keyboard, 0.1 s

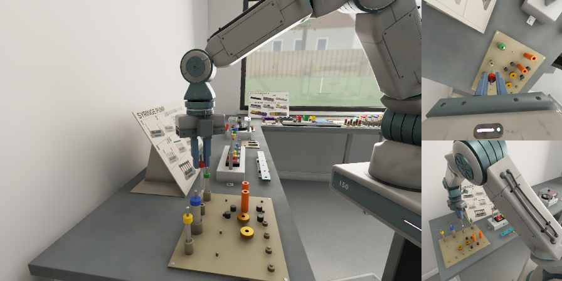R -25 185 473, 0 100 0, 93 0 36, 16. Camera 338, 0 26 96, 100 1 0

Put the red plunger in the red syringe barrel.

> d4 r18 w12 q3 x16
